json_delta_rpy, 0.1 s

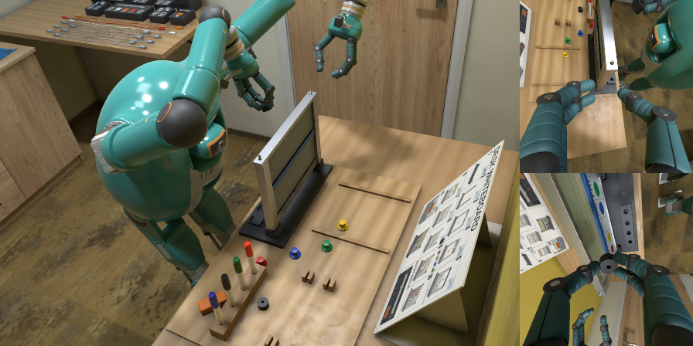R 331 34 325, 34 13 -93, -93 21 -30, 17, tips 0 -16 145, 12 17 146, -12 19 146. L 422 229 322, -20 -60 -78, -98 12 16, 32, tips 0 25 145, 12 -24 146, -12 -24 146. Base. Camera 901 -824 980, -45 61 -65, 86 48 -14

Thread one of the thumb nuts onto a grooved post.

{"right": {"position": {"x": 8.4, "y": 21.7, "z": 5.3}, "rotation": {"roll": -1.4, "pitch": -1.5, "yaw": 5.2}, "grip": 0.02}}
